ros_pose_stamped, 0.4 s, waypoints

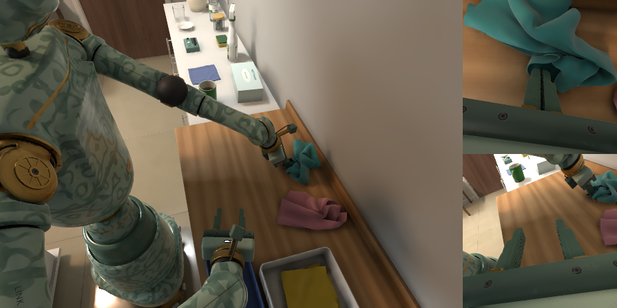R 423 -247 165, 22 92 -32, 97 -24 -1, 45. L 678 -11 17, 54 -4 -84, -10 -100 -1, 2. Base. Camera 371 -551 767, 12 63 -77, 98 -20 -1
right_pose: {position: {x: 0.4228, y: -0.2470, z: 0.1653}, orientation: {x: -0.642, y: -0.501, z: -0.456, w: 0.360}}
right_gripper: {position: 0.0453}
left_pose: {position: {x: 0.6779, y: -0.0110, z: 0.0169}, orientation: {x: 0.958, y: -0.049, z: 0.283, w: 0.009}}
left_gripper: {position: 0.0019}
base: {forward: 0.0000, left: 0.0000, turn_left: 0.000}

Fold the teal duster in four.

right_pose: {position: {x: 0.4233, y: -0.2472, z: 0.1651}, orientation: {x: -0.642, y: -0.501, z: -0.455, w: 0.361}}
left_pose: {position: {x: 0.6707, y: -0.0096, z: 0.0264}, orientation: {x: 0.961, y: -0.048, z: 0.274, w: 0.012}}
left_gripper: {position: 0.0000}
base: {forward: 0.0003, left: -0.0002, turn_left: 0.000}
